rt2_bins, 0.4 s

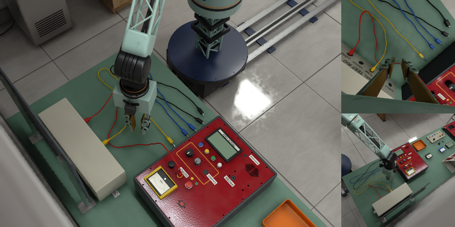R 839 480 104, 4 2 -100, -57 82 -1, 28. Base. Camera 1180 1069 1356, -32 -39 -87, -78 63 1

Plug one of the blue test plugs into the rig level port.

0 92 147 128 128 127 203 214 128 128 128
